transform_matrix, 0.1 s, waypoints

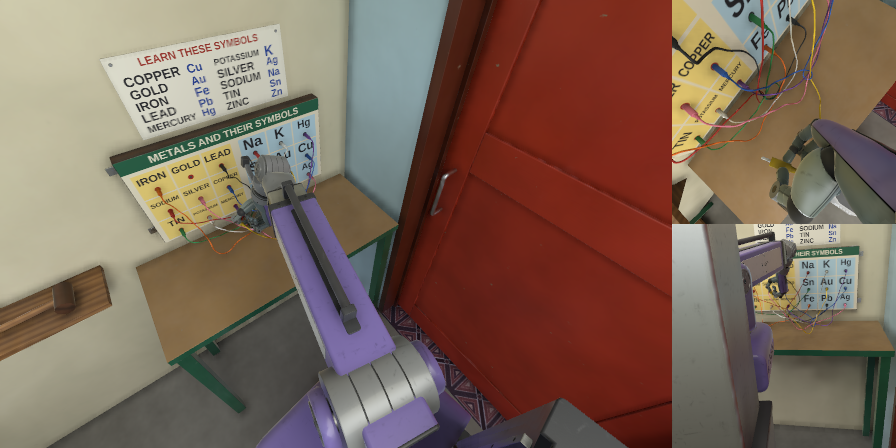R 607 -74 221, 29 80 -53, 10 -57 -81, 0, tips 18 37 104, 19 58 104, 7 32 72, -8 29 65, -17 31 58. Base. Camera 13 116 855, 48 -46 -74, -69 -72 0
matrix: 0.953 0.102 0.286 0.607 -0.179 -0.571 0.801 -0.074 0.244 -0.815 -0.525 0.221; gripper: 0.000; thumb: 0.018 0.037 0.104; index: 0.019 0.058 0.104; middle: 0.007 0.032 0.072; ring: -0.008 0.029 0.065; little: -0.017 0.031 0.058
base: 0.000 0.000 0.000

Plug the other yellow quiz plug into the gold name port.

matrix: 0.909 -0.059 0.412 0.630 -0.377 -0.539 0.753 -0.060 0.178 -0.840 -0.513 0.237; thumb: 0.018 0.040 0.101; index: 0.020 0.055 0.101; middle: 0.007 0.033 0.072; ring: -0.008 0.029 0.063; little: -0.016 0.031 0.058
